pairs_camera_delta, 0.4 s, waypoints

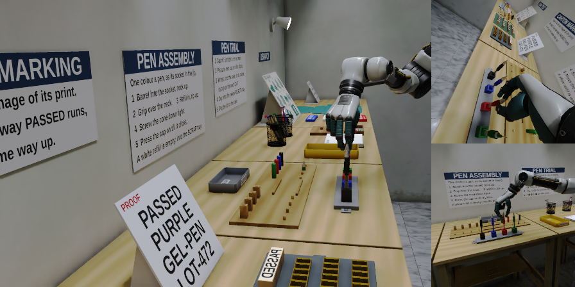R 362 3 1232, 4 98 21, -57 20 -80, 15, tips 15 32 124, 24 62 125, 6 62 125, -10 41 65, -21 39 59. Base. Camera 394, -5 -98 -20

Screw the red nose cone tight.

position x=-2 y=-1 z=-1 rotation rx=-1.8 ry=-29.6 rz=-6.4 grip=-1 thumb thumb_x=+0 thumb_y=+0 thumb_z=+0 index index_x=+0 index_y=+0 index_z=-1 middle middle_x=+0 middle_y=+1 middle_z=+0 ring ring_x=+0 ring_y=+0 ring_z=+1 little little_x=+0 little_y=+0 little_z=+1 | base forward=+0 left=+0 turn_left=+0.0
